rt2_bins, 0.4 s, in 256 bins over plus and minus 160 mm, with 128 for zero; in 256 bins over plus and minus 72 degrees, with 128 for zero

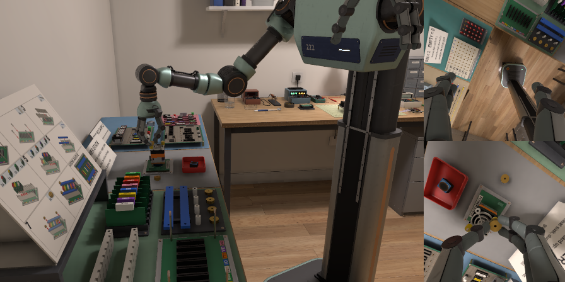R 574 -364 116, 0 0 -100, 98 17 0, 12, tips 0 -15 145, 12 14 146, -12 14 146. L 410 362 495, 0 0 -100, 0 -100 0, 126, tips 0 75 145, 12 -74 147, -12 -74 147. Base. Camera 948 782 526, -45 -83 -33, -88 48 0

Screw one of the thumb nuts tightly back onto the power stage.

0 128 128 128 128 128 68 255 128 128 128 128 128 128 128 128 128 128 128 128 128 128 128 0 128 128 128 128 128 128 128 128 128 128 128 128
